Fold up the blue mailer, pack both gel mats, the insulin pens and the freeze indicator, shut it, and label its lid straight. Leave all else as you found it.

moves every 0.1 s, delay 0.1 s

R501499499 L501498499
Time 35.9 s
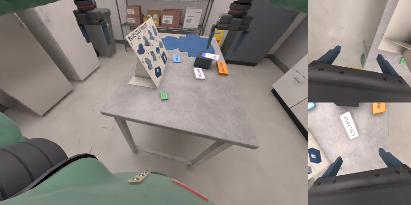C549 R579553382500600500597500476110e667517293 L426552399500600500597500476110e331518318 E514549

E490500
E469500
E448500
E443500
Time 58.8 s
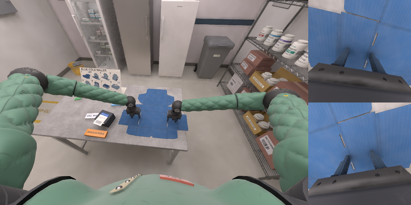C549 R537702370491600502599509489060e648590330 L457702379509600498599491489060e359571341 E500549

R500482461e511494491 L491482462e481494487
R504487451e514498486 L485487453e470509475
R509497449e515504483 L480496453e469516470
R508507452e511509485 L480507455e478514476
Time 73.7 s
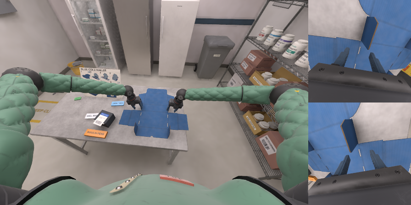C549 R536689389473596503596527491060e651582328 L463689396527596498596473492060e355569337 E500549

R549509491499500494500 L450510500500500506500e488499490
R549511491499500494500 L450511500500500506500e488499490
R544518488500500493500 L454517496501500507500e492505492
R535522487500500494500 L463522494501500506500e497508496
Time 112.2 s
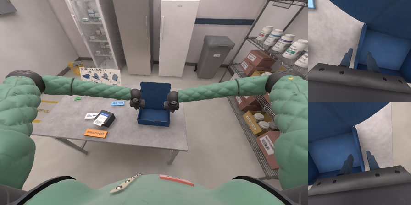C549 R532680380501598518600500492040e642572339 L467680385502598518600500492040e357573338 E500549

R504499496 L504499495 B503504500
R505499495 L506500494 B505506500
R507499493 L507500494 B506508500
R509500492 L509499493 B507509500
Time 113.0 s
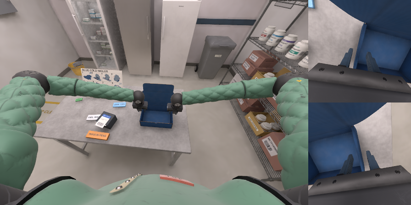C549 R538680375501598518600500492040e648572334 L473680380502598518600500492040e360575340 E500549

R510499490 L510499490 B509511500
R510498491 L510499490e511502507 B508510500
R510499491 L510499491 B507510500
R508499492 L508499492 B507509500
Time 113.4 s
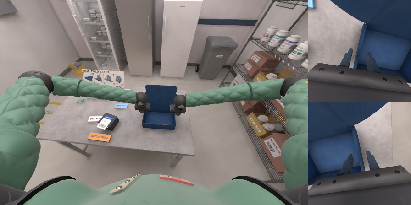C549 R544680371501598518600500492040e653571330 L478680376502598518600500492040e364576342 E500549

R506499494 L506499494 B505506500
R504499496 L504499496 B503504500
hold
hold
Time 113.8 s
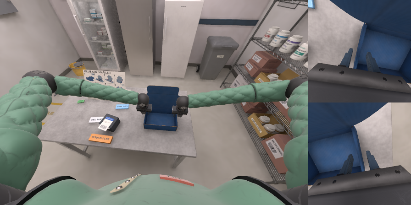C549 R546680369501598518600500492040e655571328 L481680374502598518600500492040e366577344 E500549

hold
R503478500501497501500 L479486498
R506460501502493502500 L457475498500501500500e463480478
R506460501505487504500 L444480497499507500500e456476471
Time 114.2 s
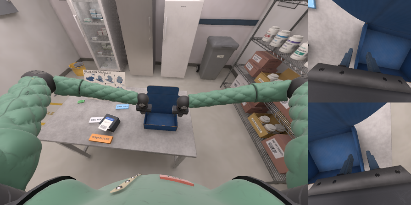C549 R547676368500598518600501494040e656569326 L477678374501598518600500492040e362575341 E500549

R505470502507481505505 L438492497499514501500e457481467
R506476504507479506500 L436498498498519502500e459483465
R507478505507479507500 L438499498498522503500e465484466
R509478506507478507500 L438499499498524503500e466484464
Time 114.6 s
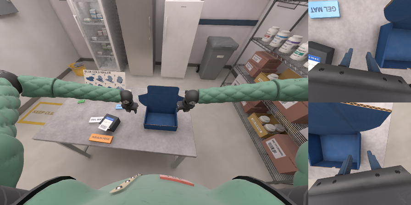C549 R550662371488596525598507519045e667561317 L452672373503599516596501473040e342565327 E500549

R510478506507478506500 L439499498497525503500e471485466
R511479506507479506500 L438499498497525503500e472486465
R511479507507479507500 L437500497498524503540e475489465
R513481509507478507500 L437502497498524503540e478493466
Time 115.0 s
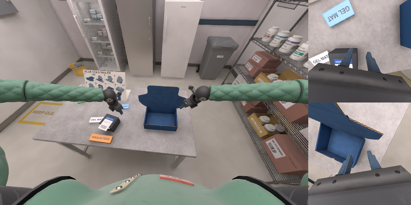C549 R554653374470591528585513551045e675555304 L425673373504599511580503440040e327558309 E500549

R515484510508478506500 L438503498498525503540e482494470
R516490510507479506500 L441507497497524503520e485500473
R517493512507480506500 L443508498497523503500e486509472
R518495514507479507500e505511490 L442510498498523503500e488508474
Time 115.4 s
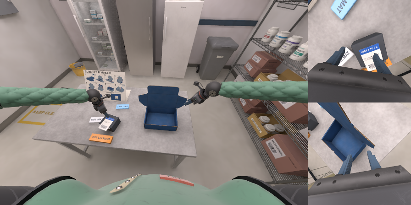C549 R561647378452584524563514577045e681552295 L398675372504600506553503415084e317556293 E500549

R519498512507479507500e504520492 L443513497498523502500e493502482
R519499512507478506500 L442512498498524502500
R519499512508478506500 L443512498498524503500
R509506511507480506500 L461512498499516503500
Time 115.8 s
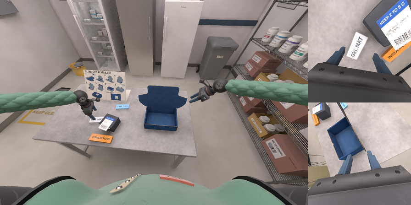C549 R569646385438577515534509593045e684558290 L373680372502600501520501402084e312558281 E500549

R499514509506482506500 L485509499
R495512505504489504500 L500504499
L502501499500500500500
R500499498501499500500
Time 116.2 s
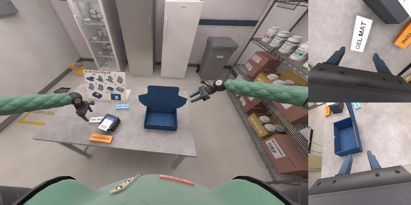C549 R570650389429570505510503599045e682564293 L362685371500600500506500400084e312559279 E500549

hold
hold
hold
L512512501500501500500
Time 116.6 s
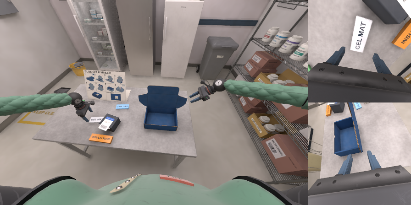C549 R570650389429570504509502600045e682564293 L362685371500600500506500400084e311559278 E500549

R501499500 L522526502
L520534503
L512535501e513521525
L506527499e510520517
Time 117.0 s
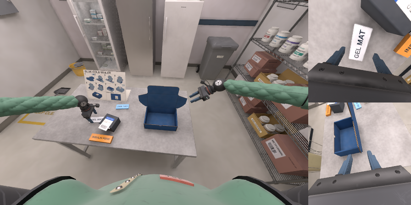C549 R570650389429570504509503600045e681565293 L369695372500600500505500400084e315563287 E500549

L502516498e507512512
L500505498
hold
L500499499
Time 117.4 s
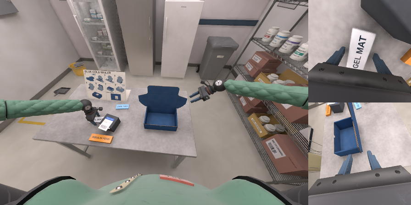C549 R570650389429570504509502600045e682564292 L370704372500600500505500400084e317567289 E500549

L501499499500500500460
L501499499500500500460
L500498499500500500460
L500498499500500500464
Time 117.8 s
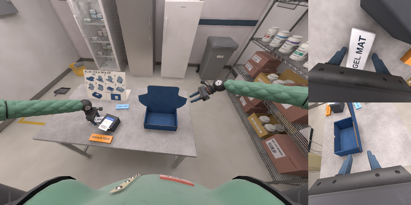C549 R570650389429570504509503600045e682564293 L370704372500600500505500400067e317568290 E500549

hold
hold
L500499499500500500497
hold
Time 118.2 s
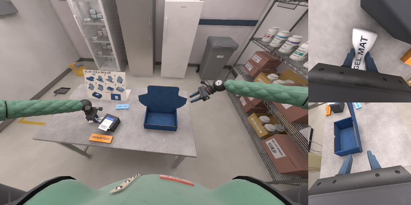C549 R570650389429570504509503600045e682564293 L370704372500600500505500400031e317568290 E500549

L500497499
L500493499
L500486499
L500476499
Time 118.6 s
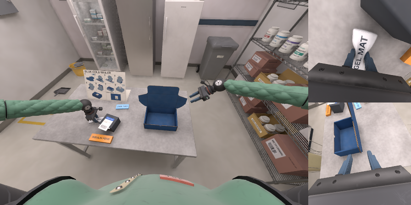C549 R570650389429570504509503600045e682564293 L370703372500600500505500400029e317567289 E500549

L501470499
L501479499
L500492499
L500498500
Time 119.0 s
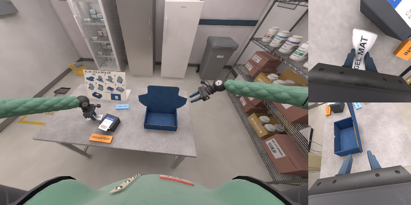C549 R570650389429570504509502600045e682564293 L370693372500600500505500400029e314564285 E500549

hold
hold
hold
hold
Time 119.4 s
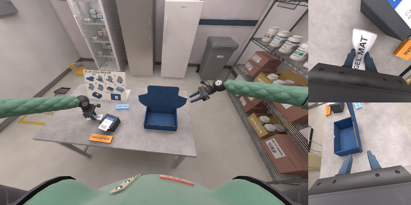C549 R570650389429570504509503600045e682564293 L370693372500600500505500400029e314564285 E500549

L503471499500495500500e499492499
L509446499500489500500e495484491
L525445499501484500500e499487499
L541458498500481500500e506493515
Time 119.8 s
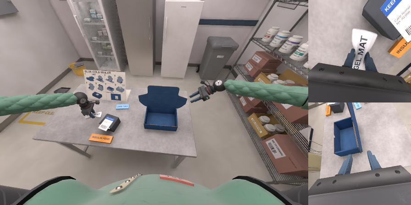C549 R570650389429570504509503600045e682564292 L372682372500600500513500401029e313560281 E500549

L554475500499480500500e513499531
L562489501499480500500e519504542
L563498501500480500500e522506545
L565498500500480500500e525507547
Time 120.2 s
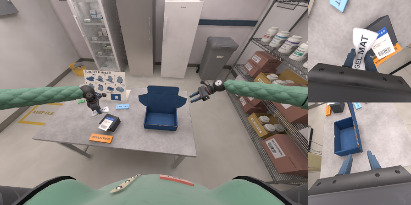C549 R570650389429570504509503600045e681565294 L393670373500600500542500409029e316559290 E500549

L563498499500480500500e528509547
L563498498500480500500e531508548
L563499498500479500500e534510548
L563498500500479499500e537514546
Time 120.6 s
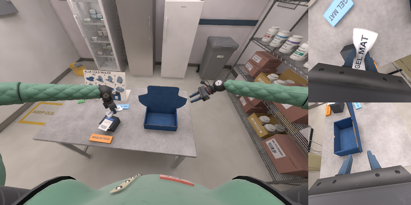C549 R570650389429570504509503600045e681564292 L422671372499600500567500426029e327561308 E500549

L563498500500480499500e540514545
L562499499500480500500e542513544
L563499500501480500500e544515542
L563499500501480500500e547517540
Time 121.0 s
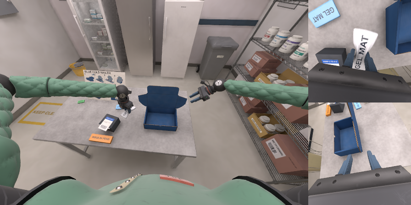C549 R570651389429570504509503600045e681565292 L446670373500600499585500447029e342566327 E500549

L563498499500479499500e549517537
L562499499500480499500e552517535
L560502499500483500500e553518532
L558508499500487500500e553521528
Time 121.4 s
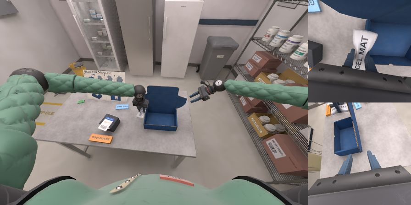C549 R570650388429570504509503600045e681564292 L477670373500600500598500479029e362573343 E500549

L549523500501493499500e549525521
L537540499e542532513
L519552499e531535505
L505556499e520534499
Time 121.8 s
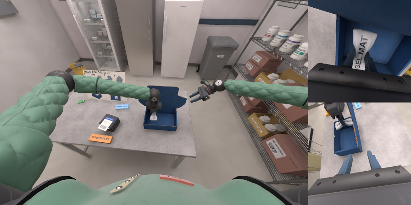C549 R569650388429570504509503600045e680564292 L498678373499600500600501492029e382583352 E500549

L498544499
L497526499
L499512499
L499506498500500500540
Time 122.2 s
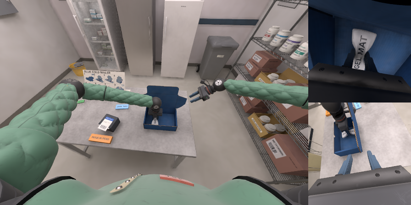C549 R569650388429570504509503600045e680564292 L501700373500600500600500492029e387594351 E500549

L499502499500500500540
L499500500500500500540
L499499500500500500520
hold
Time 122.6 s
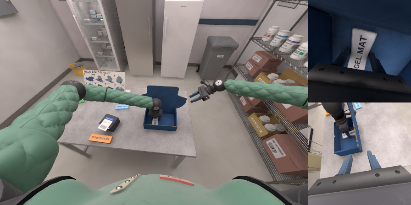C549 R569650388429570504509503600045e680564292 L501702373500600500600500492069e388595351 E500549

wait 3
L499498499
hold
L497498499
hold
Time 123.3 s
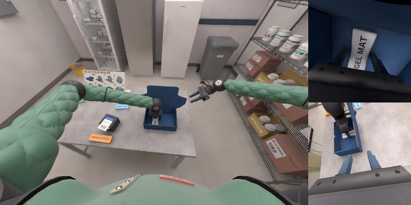C549 R569650388429570504509503600045e680564292 L501702374500600500600500492070e388595351 E500549

hold
hold
L499470499e498485504
L497443498500502500500e491469506
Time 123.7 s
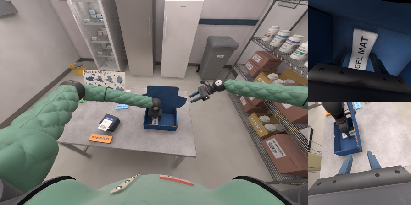C549 R569650388429570504509503600045e680564292 L501702374500600500600500492070e387595351 E500549

L487436497500507500500e482463503
L473444495500513500500e472466496
L456461493500519500500e461470487
L442479491500523500500e454476479
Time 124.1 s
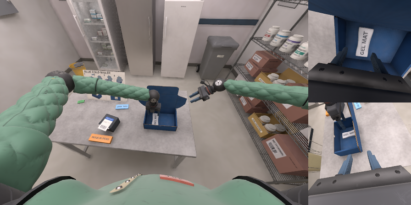C549 R569650388429570504509503600045e680564292 L495677373500600500598500481070e377579351 E500549

L435492492500524500500e452483473
L435497496499524500500e454484471
L435499502499525500500e458485470
L436499509500525501514e463485471
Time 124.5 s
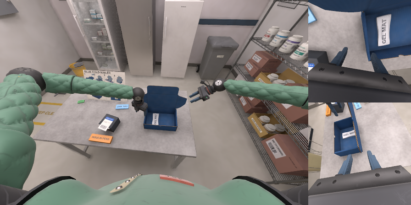C549 R569650388429570504509502600045e681564292 L469672370500600500585500448070e355570338 E500549

L438500517500524501500e470488474
L441502526500524500500e476489478
L444506535500525500500e485494485
L451508540500524500500e495497495
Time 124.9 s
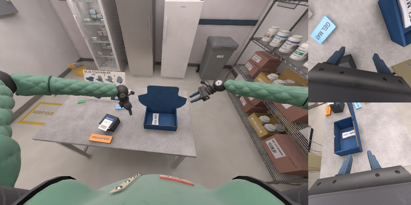C549 R570650389429570504509503600045e681564292 L442673378500600500560500420084e340563325 E500549

L456512545500524500500
L460514548501524501500
L461514549501525501500
L465513544501523500500e515508515
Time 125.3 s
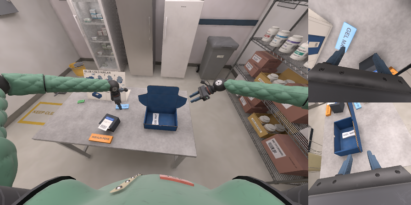C549 R570650389429570504509503600045e681564292 L422678398500600500527500404084e338563323 E500549

L478511527501514500500
L492508509
L500504499
hold
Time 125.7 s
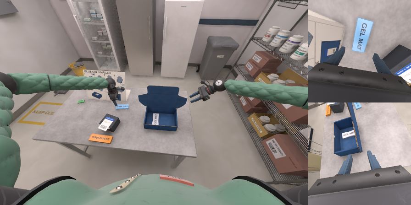C549 R570650388429570504509503600045e681564292 L412684410500600500505500400084e341565325 E500549

hold
hold
hold
hold
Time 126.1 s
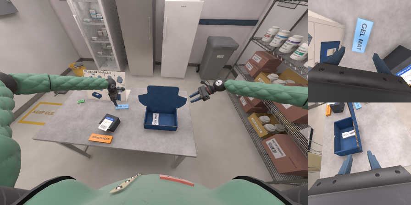C549 R570650388429570504509503600045e681564292 L412684410500600500506500400084e341565326 E500549

hold
L500499499
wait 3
L509513498
L518528498
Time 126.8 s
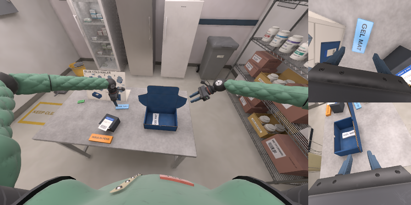C549 R570650388429570504509503600045e681564292 L412684410500600500506500400084e341565326 E500549

L517535499
L509535499e521522515
L503526499
L500515499
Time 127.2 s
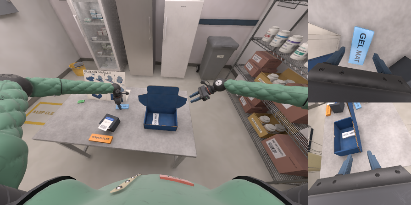C549 R570650388429570504509503600045e681564292 L419699410500600500506500400084e348573331 E500549

L499506498
hold
hold
L500499499500500500460
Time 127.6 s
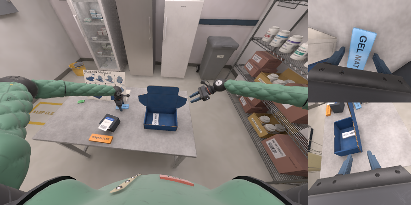C549 R570650388429570504509502600045e681564292 L419704410500600500506500400084e349576332 E500549

L500499499500500500460
L499499499500500500460
L498498499500500500472
hold
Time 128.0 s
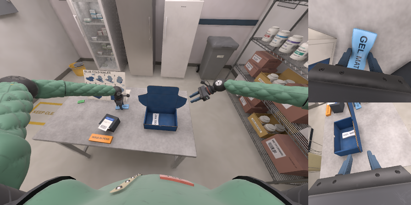C549 R570650388429570504509503600045e681564292 L419704410500600500505500400041e349576332 E500549

L499499499500500500497
L500498499
L500493499
L499486499
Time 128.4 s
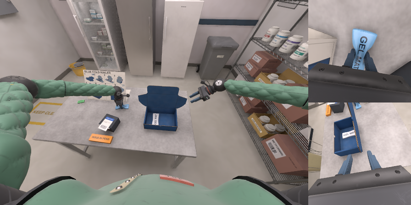C549 R570650388429570504509503600045e681564292 L419703410500600500505500400029e349576332 E500549

L499476499
L500471499e499489501
L499479499500500500503e502493503
L499492499e505499505
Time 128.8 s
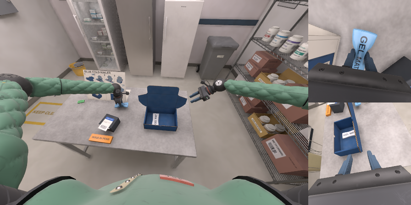C549 R570651388429570504509503600045e681564292 L419695410500600500506500400029e347571330 E500549

L499499499
hold
L499498499500500500503
L499498499500500500503
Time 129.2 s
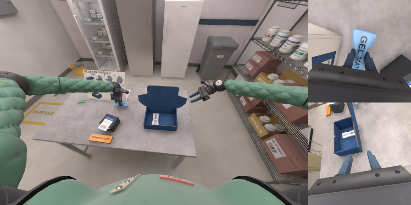C549 R570650388429570504509503600045e681564292 L419693410500600500505500400029e346570330 E500549

L499498499500500500503
L499499499500500500497
hold
hold
